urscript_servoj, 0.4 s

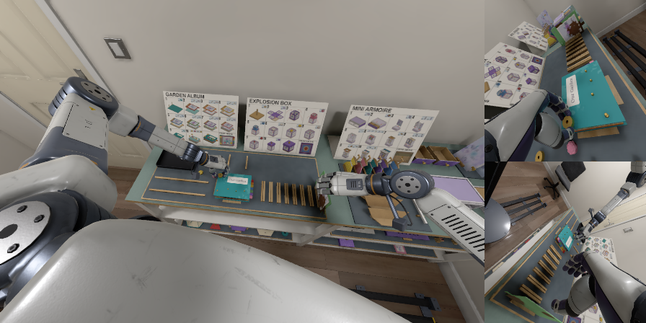R joints 41 60 -57 111 91 -55 -76, 468 -188 223, 35 7 -93, -25 97 -3, 60, tips 15 9 125, 21 84 125, 4 84 125, -12 85 122, -27 87 109. L joints 85 51 -144 92 29 7 44, 462 277 67, 1 0 -100, -54 84 0, 18, tips 15 -30 124, 23 -63 125, 6 -63 125, -10 -42 56, -22 -41 51. Torso joints 819. Base. Head 21 55. Camera 117 27 770, 54 20 -82, 36 -93 0
servoj([0.7069, 1.0406, -0.9901, 1.9297, 1.5889, -0.9633, -1.3346]) # right
rq_move(96) # right
set_thumb([0.015, 0.009, 0.125]) # right
set_index([0.021, 0.084, 0.125]) # right
set_middle([0.004, 0.084, 0.125]) # right
set_ring([-0.012, 0.085, 0.122]) # right
set_little([-0.027, 0.087, 0.109]) # right
servoj([1.4849, 0.8946, -2.5177, 1.6086, 0.5094, 0.1230, 0.7599]) # left
rq_move(206) # left
set_thumb([0.015, -0.030, 0.124]) # left
set_index([0.023, -0.063, 0.125]) # left
set_middle([0.006, -0.063, 0.125]) # left
set_ring([-0.010, -0.042, 0.056]) # left
set_little([-0.022, -0.041, 0.051]) # left
set_torso([0.819])
set_base([0.000, 0.000, 0.0000])
set_head([0.3644, 0.9581])

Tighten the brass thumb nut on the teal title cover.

servoj([0.7070, 1.0412, -0.9902, 1.9328, 1.5867, -0.9631, -1.3312]) # right
rq_move(97) # right
set_middle([0.004, 0.084, 0.126]) # right
servoj([1.3321, 1.0004, -2.2779, 1.6763, 0.5052, -0.0770, 0.8073]) # left
rq_move(187) # left
set_thumb([0.014, -0.025, 0.124]) # left
set_index([0.024, -0.067, 0.125]) # left
set_middle([0.006, -0.067, 0.125]) # left
set_ring([-0.011, -0.043, 0.056]) # left
set_little([-0.021, -0.041, 0.051]) # left
set_base([0.000, 0.000, 0.0001])
set_head([0.3633, 0.9579])
